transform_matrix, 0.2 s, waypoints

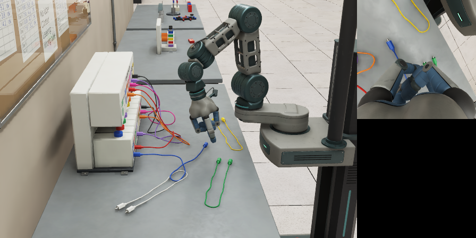R 381 91 81, -30 4 -95, -7 100 6, 4, tips 0 5 148, -23 0 94, 0 28 157, 16 0 122. Base. Camera 565 1698 789, -3 -93 -37, -100 4 -1
matrix: -0.950 -0.068 -0.304 0.381 -0.083 0.996 0.037 0.091 0.300 0.061 -0.952 0.081; gripper: 0.004; thumb: 0.000 0.005 0.148; index: -0.023 0.000 0.094; middle: 0.000 0.028 0.157; ring: 0.016 0.000 0.122
base: 0.000 0.000 0.000

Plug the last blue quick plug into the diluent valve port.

matrix: -0.849 -0.385 -0.362 0.383 -0.428 0.903 0.043 0.060 0.310 0.192 -0.931 0.077; gripper: 0.003; thumb: 0.000 0.006 0.147; index: -0.024 0.000 0.098; middle: 0.000 0.029 0.158; ring: 0.024 0.000 0.106
